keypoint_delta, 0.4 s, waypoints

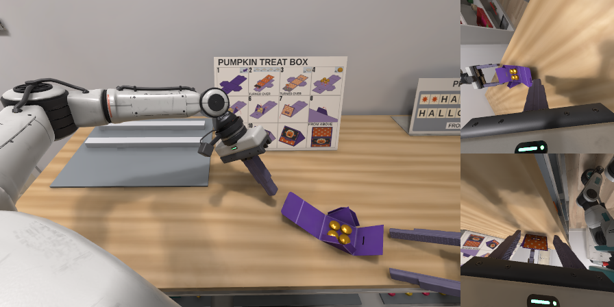R 364 475 192, -75 53 41, -48 0 -88, 88. L 105 437 335, 55 77 -30, -68 63 38, 0. Base. Head 31 43. Camera 499, 0 68 73, 100 0 0

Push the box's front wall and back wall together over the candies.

R500499499482501466519501537 L502514499499500500499501500 B500500500 E500500
